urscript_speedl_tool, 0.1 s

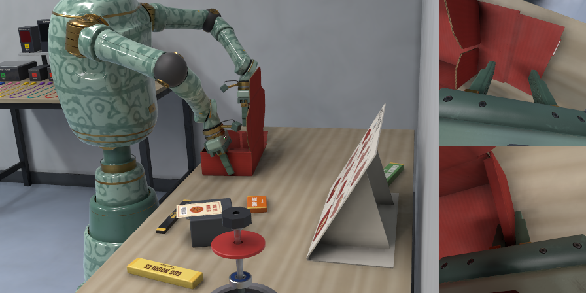R -10 665 1783, 32 94 -7, -23 1 -97, 9. L 60 614 2133, -5 97 -25, 21 25 94, 59. Base. Camera 686, -2 31 95, 100 7 0

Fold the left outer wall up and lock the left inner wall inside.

speedl(in_tool([0.000, 0.000, 0.000, 0.00, 0.00, 0.00]), a=5) # right
rq_move(239) # right
speedl(in_tool([-0.001, 0.053, -0.017, 0.20, -0.02, -0.02]), a=5) # left
rq_move(86) # left
set_base([0.000, 0.000, 0.00])
